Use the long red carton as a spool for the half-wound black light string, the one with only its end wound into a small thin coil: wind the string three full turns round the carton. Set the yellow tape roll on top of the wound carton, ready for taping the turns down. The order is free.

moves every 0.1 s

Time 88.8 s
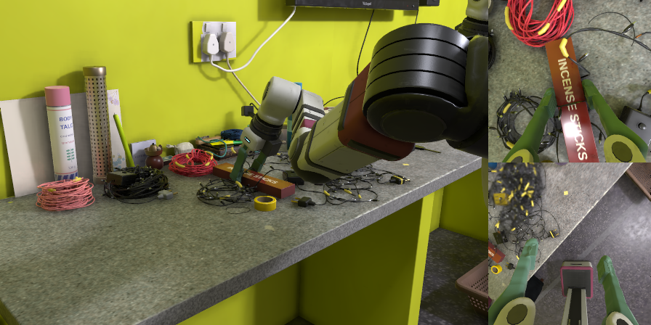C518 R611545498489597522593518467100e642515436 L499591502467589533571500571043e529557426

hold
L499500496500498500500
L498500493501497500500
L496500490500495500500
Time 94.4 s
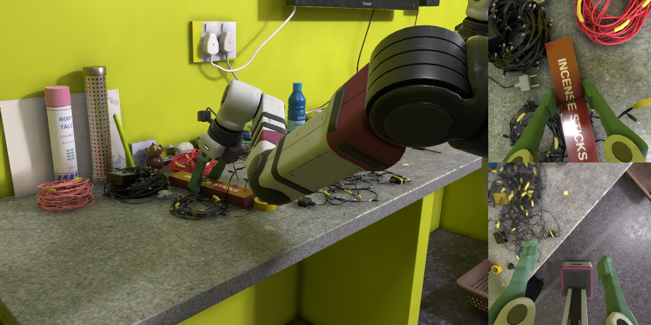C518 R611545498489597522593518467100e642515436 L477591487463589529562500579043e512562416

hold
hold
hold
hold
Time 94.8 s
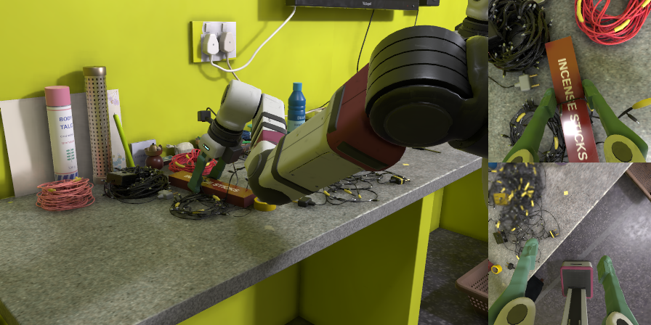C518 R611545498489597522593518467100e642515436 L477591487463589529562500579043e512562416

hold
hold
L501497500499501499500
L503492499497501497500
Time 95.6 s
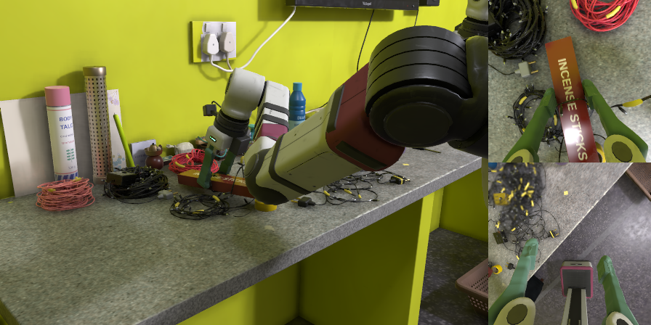C518 R611545498489597522593518467100e642515436 L483586483471593524563500578043e511562415

L505489490494504494500
L498490492494505494500
L493491494496504495500
L492493496498504497500
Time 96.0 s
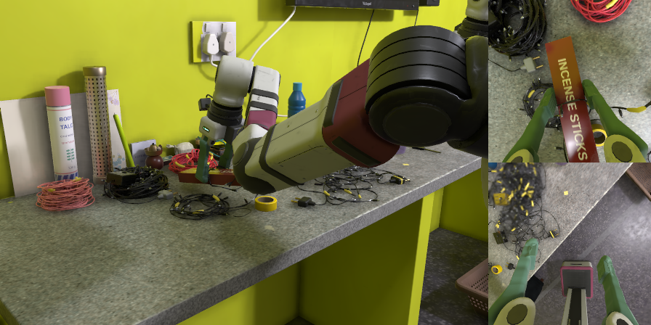C518 R611545499489597522593518467100e642515436 L482583480480596519568500574043e506558415

L495496498499503498500
hold
hold
hold
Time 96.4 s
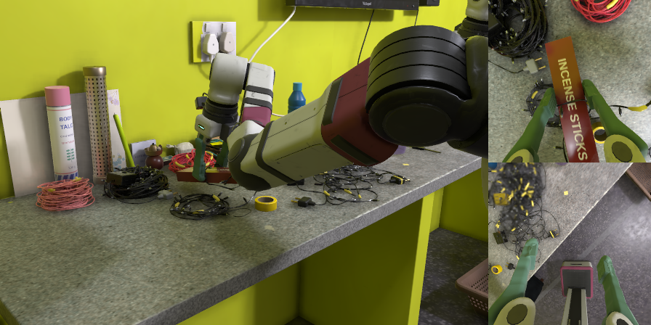C518 R611545498489597522593518467100e642515436 L481582479481596519569500572043e505556415

R500498500 L500497500
R500491499e500492500 L500491500e501491501
R500482499e501484500 L500482500e501482501
R501477499e500478500 L500477499e500478501
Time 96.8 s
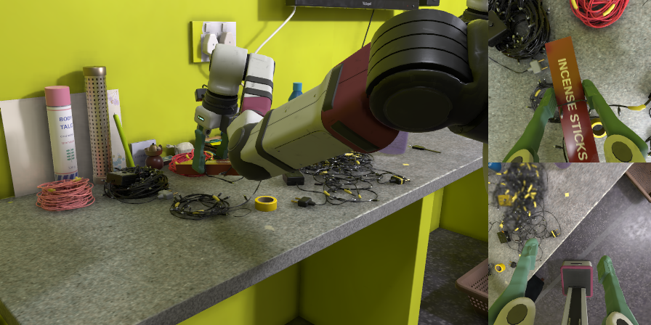C518 R611539498489597522593518467100e642511436 L481577480481596519569500572043e505552416

R501476499e500476500 L500476499e500478501
R500478500e500478500 L500478499e500479501
R500485500e500484500 L500484500e501482500
R500494500 L500493500e502490499
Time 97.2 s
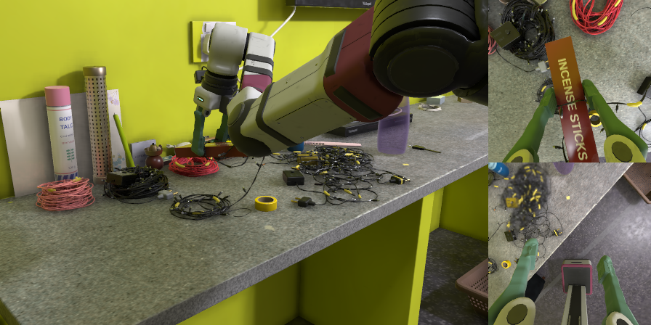C518 R611531498489597522593518467100e642501436 L481568479481596519569500572043e505543415

hold
hold
hold
hold
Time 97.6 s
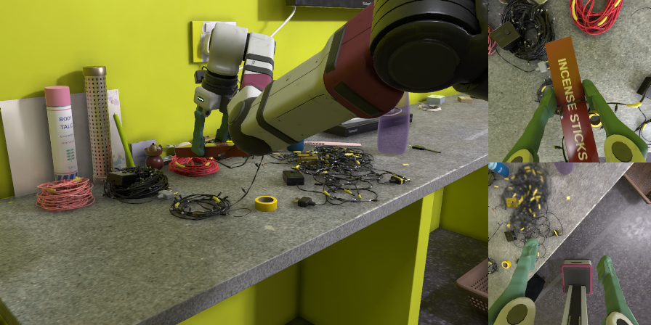C518 R611531498489597522593518467100e642501436 L481569479481596519569500572043e505543415

hold
L501498499
R500495500e500495500 L500494500e500495501
R500487500e500487500 L500487500e501487501
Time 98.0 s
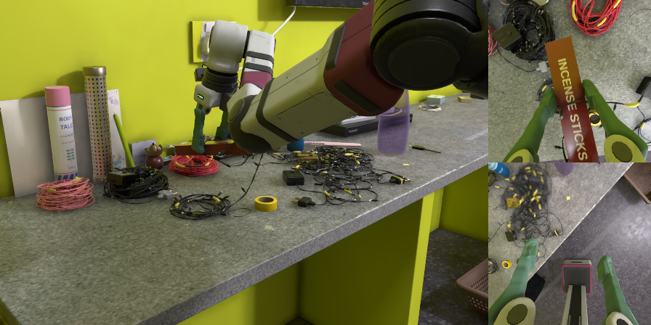C518 R611530499489597522593518467100e642500436 L481567480481596519569500572043e505542415

R500480500e500480500 L500480500e501480501
R500477499e500478500 L501478499e501479500
R501479499e500480500 L501480499e501480500
R500486500e500486500 L500486499e501485500
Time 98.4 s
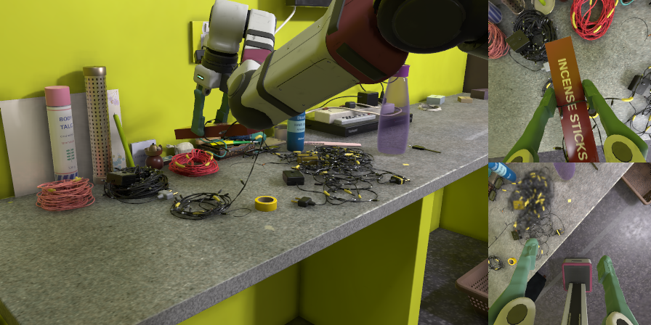C518 R611520498489597522593518467100e642491436 L481558479481596519569500572043e505533415

R500495500 L500494500
hold
hold
hold
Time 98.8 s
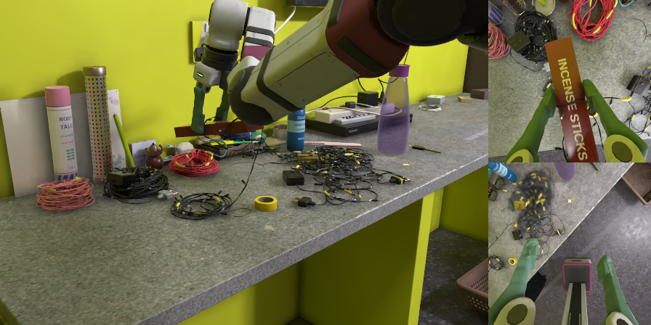C518 R611520499489597522593518467100e642490436 L481557479481596519569500572043e505531415

hold
hold
hold
hold
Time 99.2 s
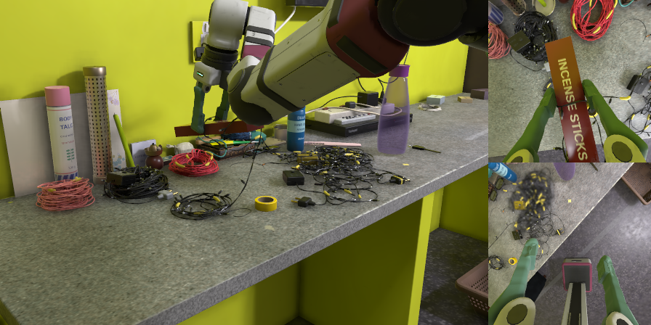C518 R611520498489597522593518467100e642490436 L481557479481596519569500572043e505531415

hold
hold
hold
L493499503494502505500
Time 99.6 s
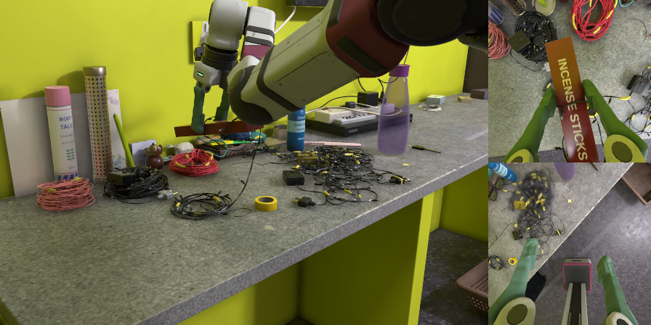C518 R611520498489597522593518467100e642490436 L480557479480596518569501572043e505531415

L487498506489506509500
L489496505487508510500
L493496502487508509500
L495495499487509509500
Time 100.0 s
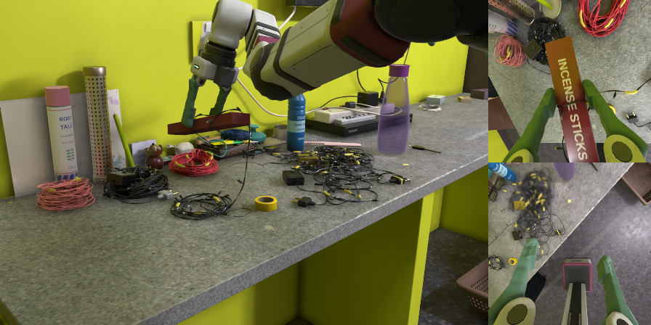C518 R611520499489597522593518467100e642490436 L476556481469595501576524561043e513524425

L496493497487510509500
L497493496488510509500
R500499500 L497493497489510509500
L498494497489510509500
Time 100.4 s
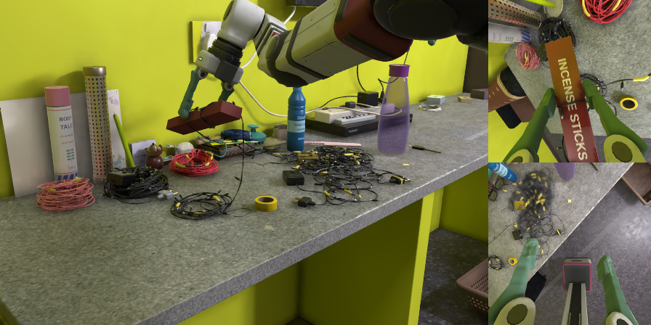C518 R611520498489597522593518467100e642490436 L474553480456589490579544543043e519519429

L499495496489510509500
L502497497490511509500
L504498498490511509500
L505500499490512509500
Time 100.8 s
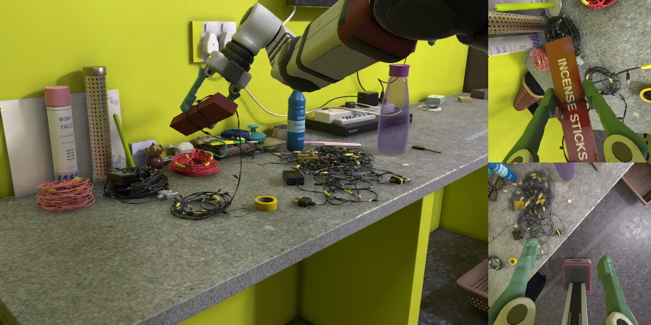C518 R611520498489597522593518467100e642490436 L475552479442580485578560521043e524521430

L506502499490513508500
L506503500490512507500
L506504500489511506500
L506505500488511505500
